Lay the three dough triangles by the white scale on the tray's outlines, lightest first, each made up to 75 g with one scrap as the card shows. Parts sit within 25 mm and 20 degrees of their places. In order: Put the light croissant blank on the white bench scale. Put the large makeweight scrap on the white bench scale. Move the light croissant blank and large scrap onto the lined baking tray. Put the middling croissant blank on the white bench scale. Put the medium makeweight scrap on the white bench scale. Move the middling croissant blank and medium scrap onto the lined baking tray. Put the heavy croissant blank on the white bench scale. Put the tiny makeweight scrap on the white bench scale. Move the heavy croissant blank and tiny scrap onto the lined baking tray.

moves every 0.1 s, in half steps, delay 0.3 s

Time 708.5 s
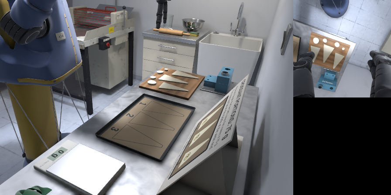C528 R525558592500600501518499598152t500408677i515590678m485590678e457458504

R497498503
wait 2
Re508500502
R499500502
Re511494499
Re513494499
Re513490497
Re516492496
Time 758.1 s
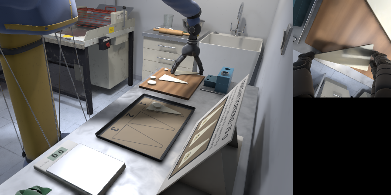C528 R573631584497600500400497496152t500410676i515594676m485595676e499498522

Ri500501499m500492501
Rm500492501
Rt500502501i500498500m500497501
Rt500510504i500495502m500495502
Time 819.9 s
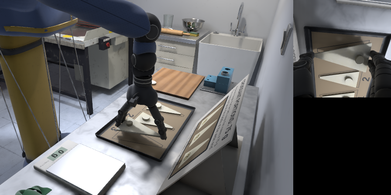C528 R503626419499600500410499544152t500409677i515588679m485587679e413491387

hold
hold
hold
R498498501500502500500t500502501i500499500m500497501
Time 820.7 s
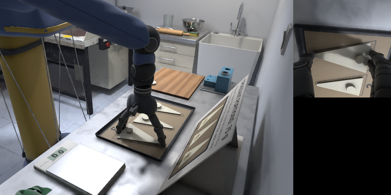C528 R503633419500600500411500545152t500410677i515588679m485587679e414494388

Rt500492495i500509495m500509495
Rt500492495i500509495m500512493
Rm500508495
Rm500504498
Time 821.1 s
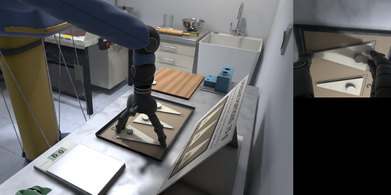C528 R503633419500600500411499545152t500406675i515591677m485590678e414494388

hold
hold
hold
hold
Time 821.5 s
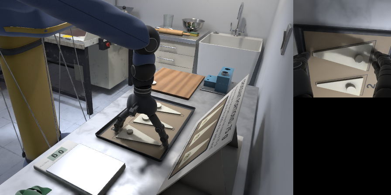C528 R503633419500600500411500545152t500399671i515599673m485600672e414494388

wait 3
R498494501
R498490501
R498482501
R499470502
R499450504
R497426510
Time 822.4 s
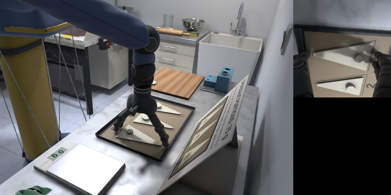C528 R503633419500600500411500545152t500398670i515600673m485601672e414494388

R496406522e489464495
R500392539e495458497
R500390554e505458503
R499396566e511462505
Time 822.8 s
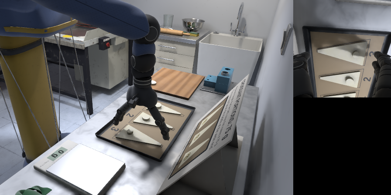C528 R503623419500600500411500546152t500398670i515600673m485601672e411491386

R498404570e516464508
R499412566499500502500
R498430553e522472512
R500448539e518462511
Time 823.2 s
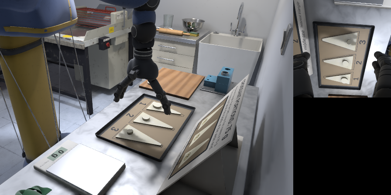C528 R503602429501600500411501546152t500398670i515600673m485601672e410482386

R500468525e514466510
R497486512e509486506
Re500496500
hold
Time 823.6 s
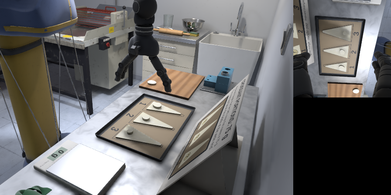C528 R503587440501600500411501546152t500398670i515600673m485601672e414474388

R499496504
hold
hold
hold
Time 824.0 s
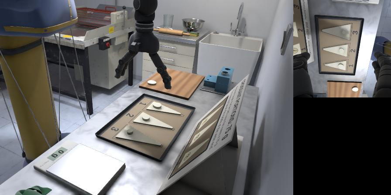C528 R503586441500600500411500546152t500398670i515600673m485601672e414471389

hold
hold
hold
hold
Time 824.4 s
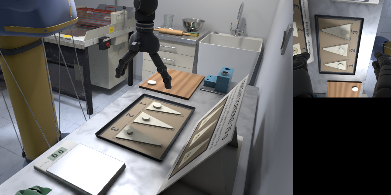C528 R503585442500600500411500545152t500398670i515600673m485601672e415471389

hold
hold
hold
hold
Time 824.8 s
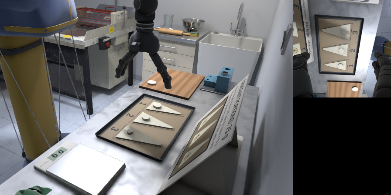C528 R503585441500600500411500545152t500398670i515600673m485601672e415471389

hold
hold
hold
hold
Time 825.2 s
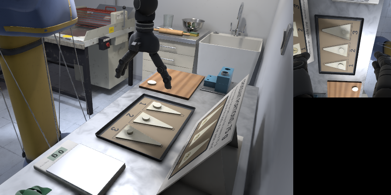C528 R503585441500600500411500546152t500398670i515600673m485601672e415471389

done
